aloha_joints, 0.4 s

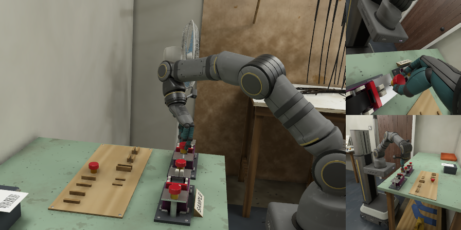R joints 18 41 -27 67 31 111 -159, 412 -194 100, 0 0 -100, -43 90 0, 12, tips 13 22 104, 13 56 105, 6 38 52. Torso joints 436. Base. Camera 386 771 485, 6 -95 -30, -99 -8 6
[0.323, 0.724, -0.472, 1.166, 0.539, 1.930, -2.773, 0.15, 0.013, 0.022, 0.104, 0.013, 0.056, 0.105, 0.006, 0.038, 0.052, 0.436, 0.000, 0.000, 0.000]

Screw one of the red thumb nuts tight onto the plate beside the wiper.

[0.341, 0.743, -0.450, 1.150, 0.536, 1.936, -2.766, 0.00, 0.014, 0.037, 0.099, 0.015, 0.041, 0.101, 0.006, 0.038, 0.052, 0.436, 0.000, 0.000, 0.000]
